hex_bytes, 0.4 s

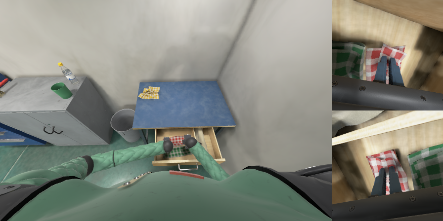R 177 967 362, -2 90 43, 4 43 -90, 8. L 3 967 340, -2 91 42, -4 -42 91, 7. Base. Camera 1655, 0 81 59, 100 0 0

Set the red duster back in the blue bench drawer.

8017968378DC7FD7FEE4F7FA87F83D7157F87FCEC2800800800
